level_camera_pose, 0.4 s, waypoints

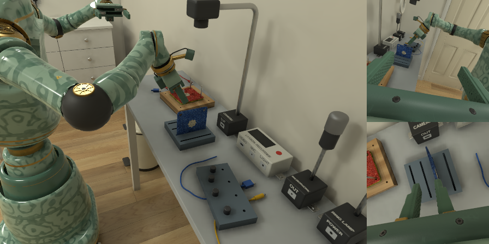R 13 392 740, 44 87 22, 32 7 -95, 24. L -284 230 1144, 44 7 -90, -89 -7 -44, 110. Base. Camera 558, 2 55 83, 100 -4 0
R503598435544587522532507405024 L429557536544507410411493456110 B500500500

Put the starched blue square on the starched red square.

R504598431538591517541500409024
